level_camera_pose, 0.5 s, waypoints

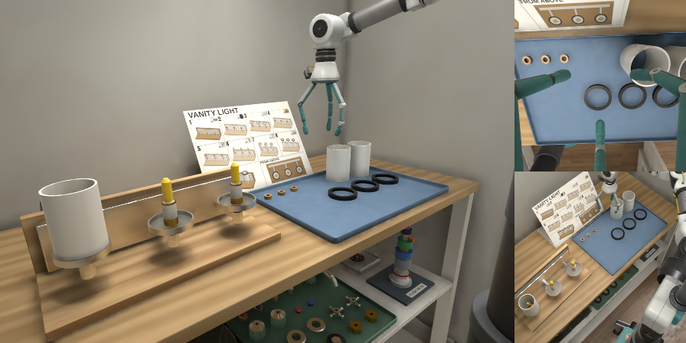R 203 176 976, 0 100 0, 100 0 4, 96, tips 0 -54 200, 47 27 200, -47 27 199. Base. Camera 369, -1 30 95, 100 3 0
R551544494500600500600500504096t500500500i500500500m500500500 B500500500

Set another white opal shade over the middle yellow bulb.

R568554512500600500600500502095
